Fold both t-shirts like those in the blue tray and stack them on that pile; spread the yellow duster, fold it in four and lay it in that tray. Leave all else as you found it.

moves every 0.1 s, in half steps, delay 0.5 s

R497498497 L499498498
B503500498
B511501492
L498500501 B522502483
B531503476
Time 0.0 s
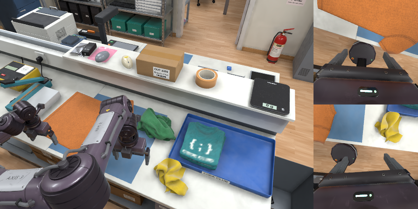C546 R472686355500600500598500480110e462589287 L361714398500600500598500480110e297685339

B539503471
B544503467
B546504465
B545504466
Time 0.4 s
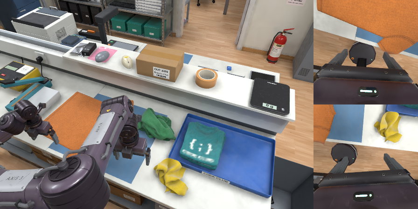C546 R473686355500600500598500479110e462589287 L363714399500600500598500479110e298685341

B542503468
B536502473
B527502480
B517502487
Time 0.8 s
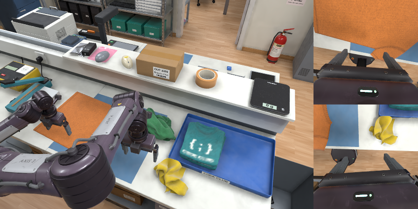C546 R480686360500600500596500471110e463589293 L374714413500600500596500471110e305685360

hold
hold
hold
hold
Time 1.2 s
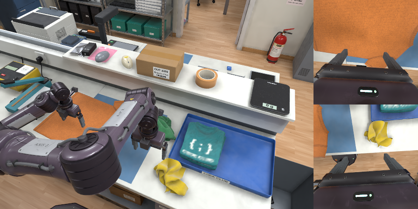C546 R490686364500600500592500461110e465589298 L390715428500600500592500461110e314685381

hold
hold
hold
hold
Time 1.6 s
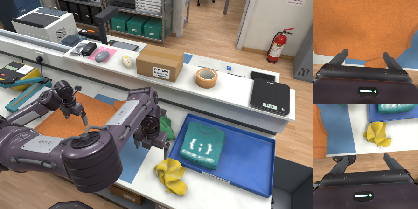C546 R491686364500600500592500460110e466589299 L392714429500600500592500460110e316685385

hold
hold
R495498505505500497500 L484492506505500497500
R494496515509500496500 L469488517509500496494
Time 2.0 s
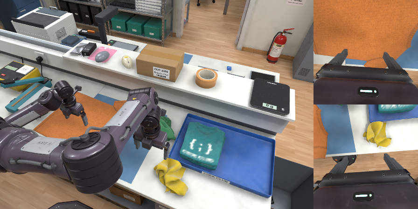C546 R491686364500600500592500460110e466589299 L392715429500600500592500460110e317685385

R490494522514500493500 L455482522514500493500
R490492524517500492500 L446478525517500492489
R489490528521500491500 L439476528519500490500
R490492532523500491500 L434472531521500491485
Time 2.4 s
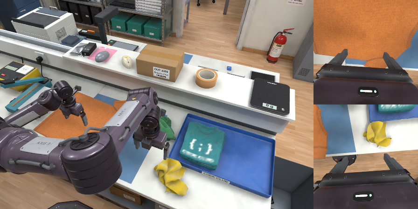C546 R491686364500600500592500460110e466589299 L391714429500600500592500460110e317685385

R491492535523500489500 L431470534523500491500
R491492535523500489500 L430470538525500490495
R489490536523500489500 L428470537525500490500
R489490536524500488500 L427468535523500489495
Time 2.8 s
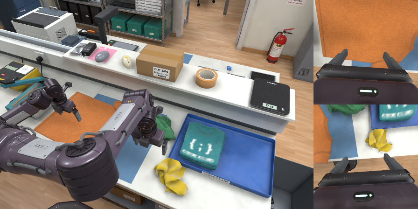C546 R490685369505599511591500460110e464589296 L382710435505599511592500460106e307687385

R489490534523500489500 L429470533521500489500
R490490530523500491500 L434472531521500491497
R493492529521498491500 L441474528520498493500
R494492525517498492500 L450476526518498492500
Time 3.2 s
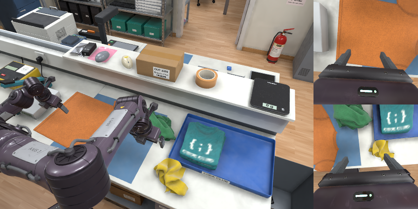C546 R488684376511596526592500460110e462588291 L369704441512596527592500460090e291688384

R493492521514500493500 L458480520514500493500
R492494514512500495500 L467486514509500496500
R494496507 L480492507507500498500
L491498502502500499497
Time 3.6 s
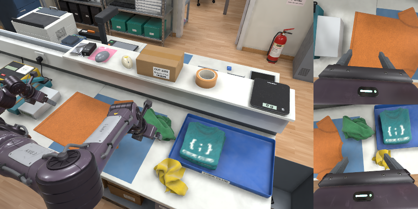C546 R486682385519588544592500460110e460587288 L352697449520588544591500460082e278687375

L496500501500498500497
hold
hold
hold
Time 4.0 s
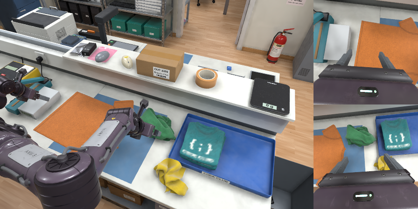C546 R485681389522582552592500460110e459588287 L345694453523583551592500460082e276687365

hold
L499498498
hold
hold
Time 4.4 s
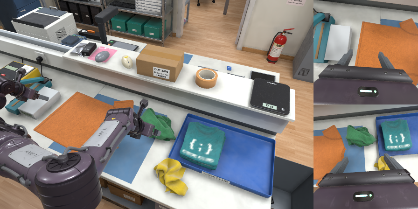C546 R485681389523582552592500460110e459588287 L344694454523582553592500460079e276687365

R496498499
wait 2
R497496497
hold
R492502500500498500500 L497502497500504502500
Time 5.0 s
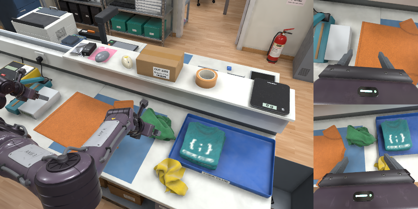C546 R485681389522582552592500460110e459588287 L344693454523582552592500460079e276687365

R482508499499494498500 L495506497499508504500
R474512497495490497495 L495510495499512504497
R471516499492486498500 L496514493499516506500
R467518500492484498491 L493516494498518508500
R463522499493482496500 L491516494498520508500
R457524499493480496495 L492518492496522507497
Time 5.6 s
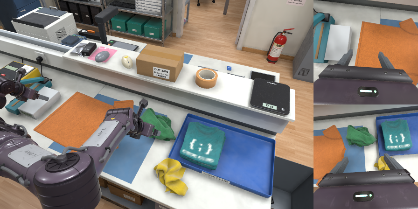C546 R484681389522582553592500461110e459588287 L344694454523582552591500459079e276687365

R455524499490478498500 L492520492496524509500
R455526499490478498495 L490520491498524510497
R451530500491476496500 L490522491497526512500
R459522500491480496500 L492518492498522510500
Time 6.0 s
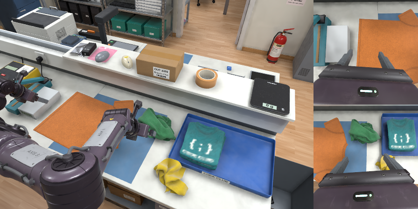C546 R480684389519584551595497469109e461589288 L344696453525584549587503451079e284688358

R480508499 Le504500501
hold
R490502498500496500495 L495502497500504502497e490502508
R471516499494486499500 L491512494499514506500e503502503
